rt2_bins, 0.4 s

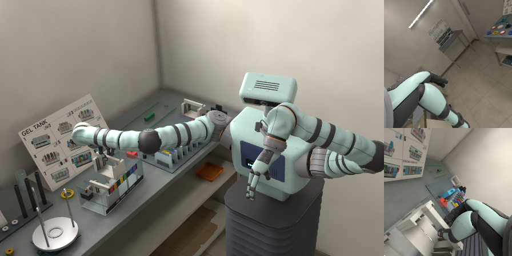R 324 -607 1055, -6 10 -99, -99 -10 5, 7, tips 12 26 105, 16 45 106, 3 46 105. L 454 188 1352, 0 0 -100, -100 0 0, 81, tips 13 10 103, 18 -89 104, 3 -90 105. Base. Camera 1356 685 2203, -66 -53 -54, -60 80 -4

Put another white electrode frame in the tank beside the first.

0 128 128 110 128 128 128 255 128 128 128 128 128 128 128 128 128 128 128 128 128 128 128 0 128 128 128 128 128 128 128 128 128 128 128 128
